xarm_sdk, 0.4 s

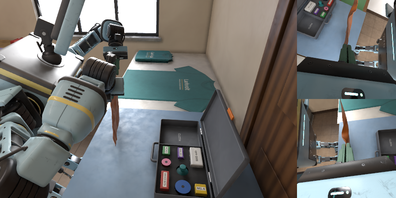R 366 -145 256, -1 71 -70, 100 -1 -2, 2. L 372 85 252, -1 -70 -71, -100 1 0, 2. Base. Camera 458 -780 603, 6 86 -50, 100 -8 0
right.set_servo_cartesian([366.3, -145.0, 256.1, -178.4, -45.3, 88.5])
right.set_gripper_position(15)
left.set_servo_cartesian([372.3, 84.8, 252.0, 179.9, -44.5, -90.7])
left.set_gripper_position(14)
base.move(0.0, 0.0, 0.0)

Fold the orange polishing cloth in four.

right.set_servo_cartesian([377.8, -145.4, 243.6, -178.4, -45.3, 88.6])
left.set_servo_cartesian([383.4, 84.9, 240.0, 179.9, -44.5, -90.7])
left.set_gripper_position(0)
base.move(0.0, -0.1, 0.0)
